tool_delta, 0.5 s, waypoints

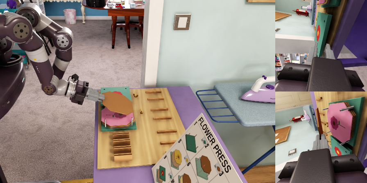R -140 602 875, 92 37 13, -37 93 -5, 3. L -203 698 1053, 97 22 13, -22 98 -3, 24. Base. Camera 739, 2 54 84, 100 -4 0

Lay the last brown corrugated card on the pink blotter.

R499529515500501500497 L500500500 B500500500
